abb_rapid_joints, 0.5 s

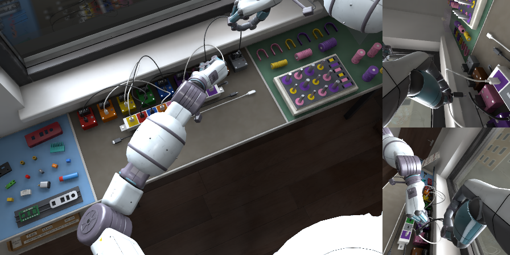R joints 103 55 -102 79 143 -54 -72, 755 -267 321, 7 25 -96, 24 93 26, 0, tips 25 49 134, 28 65 136, 9 56 78. L joints 53 18 -60 92 27 -36 -36, 765 -163 157, 77 -7 -63, -3 99 -15, 0, tips 22 -47 154, 25 -66 155, 9 -55 80. Torso joints 557. Base. Camera 148 151 1299, 34 -14 -93, -39 -92 0
T_ROB_R: MoveAbsJ [102.5,54.8,-102.1,79.4,143.0,-53.9,-72.0], vmax, fine, tool0;
T_ROB_R: g_MoveTo 0.0;
T_ROB_R: Set_thumb [24.6,49.2,134.2];
T_ROB_R: Set_index [27.7,65.0,135.8];
T_ROB_R: Set_middle [8.9,56.1,78.5];
T_ROB_L: MoveAbsJ [53.4,18.0,-60.1,91.9,27.4,-36.4,-36.1], vmax, fine, tool0;
T_ROB_L: g_MoveTo 0.0;
T_ROB_L: Set_thumb [21.9,-47.1,154.4];
T_ROB_L: Set_index [25.3,-65.8,155.5];
T_ROB_L: Set_middle [9.0,-55.3,79.8];
Set_torso [556.8];
Set_base [0.0,0.0,0.0];

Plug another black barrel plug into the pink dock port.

T_ROB_R: MoveAbsJ [91.3,52.5,-90.8,70.2,142.7,-54.2,-75.5], vmax, fine, tool0;
T_ROB_R: Set_thumb [25.5,60.7,127.9];
T_ROB_R: Set_index [29.7,54.5,129.6];
T_ROB_R: Set_middle [8.9,55.6,78.9];
T_ROB_L: MoveAbsJ [52.0,16.7,-61.9,84.4,27.8,-28.9,-38.5], vmax, fine, tool0;
T_ROB_L: g_MoveTo 0.4;
T_ROB_L: Set_thumb [21.7,-58.2,151.3];
T_ROB_L: Set_index [26.9,-55.0,152.1];
T_ROB_L: Set_middle [9.0,-55.3,79.6];
Set_base [0.0,-0.2,0.0];
